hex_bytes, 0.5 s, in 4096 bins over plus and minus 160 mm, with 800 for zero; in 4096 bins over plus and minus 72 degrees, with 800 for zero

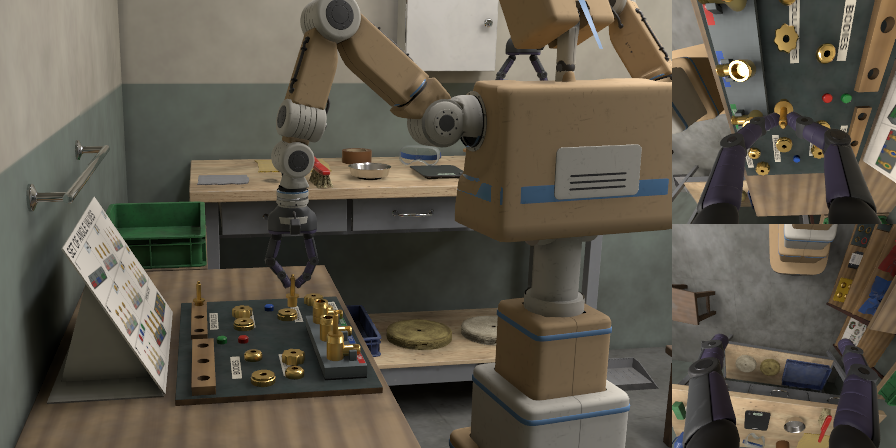R 468 156 2115, 0 100 0, -95 0 -30, 126, tips 0 -74 146, 0 74 147. L -80 469 1521, -1 100 0, -99 -1 -16, 5, tips 0 10 146, 0 -11 146. Base. Camera 609, 0 23 97, 100 -1 0

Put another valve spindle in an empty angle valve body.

800800800800800800000800800800800800800A2E5507E6800800800FFF800800800800800800800800800
